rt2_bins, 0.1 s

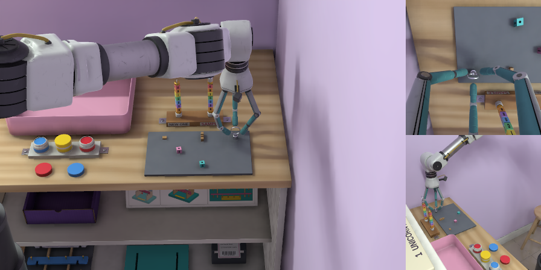R 682 -188 44, 0 0 -100, -15 99 0, 31, tips 0 -21 199, 19 11 199, -19 11 199. Base. Camera -436 -1002 1231, 58 48 -66, 63 -78 -2

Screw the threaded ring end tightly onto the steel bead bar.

0 128 128 124 128 128 128 236 128 127 128 128 128 128 128 128 128 128 128 128
